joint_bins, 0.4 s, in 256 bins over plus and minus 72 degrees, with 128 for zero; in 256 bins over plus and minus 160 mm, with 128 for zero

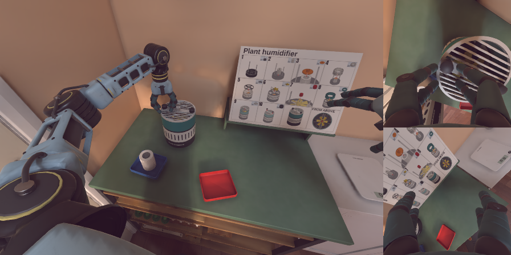R joints 126 48 -104 109 -95 70 4, 556 -149 1185, 63 11 -77, -36 -84 -41, 112, tips 19 -66 131, 19 66 131, -19 66 131, -19 -66 131. L joints 74 61 -60 76 -101 103 -33, 521 435 1016, 0 0 -100, 71 -70 0, 32, tips 19 24 131, 19 -24 131, -19 -24 131, -19 24 131. Torso joints 712. Base. Head 32 44. Camera 124 45 1416, 61 38 -69, 53 -85 0

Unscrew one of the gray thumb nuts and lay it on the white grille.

128 128 128 128 128 128 128 255 128 128 128 128 128 128 128 128 128 128 128 128 130 130 126 125 129 127 38 73 128 128 128 128 128 128 128 128 128 128 128 128 128 128 128 128 128 128
